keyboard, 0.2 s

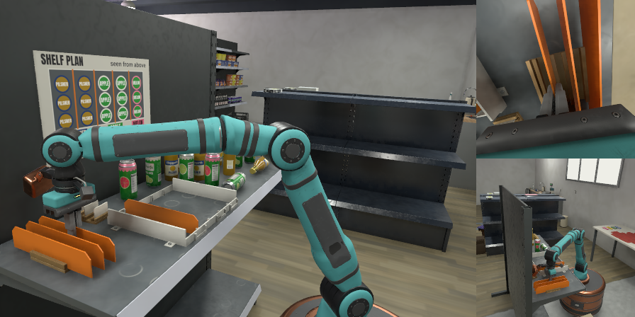R -395 412 723, 0 100 0, -42 0 -91, 2. Base. Camera 460, 1 26 96, 100 -4 0

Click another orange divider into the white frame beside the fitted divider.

> d2 r19 w2 x2
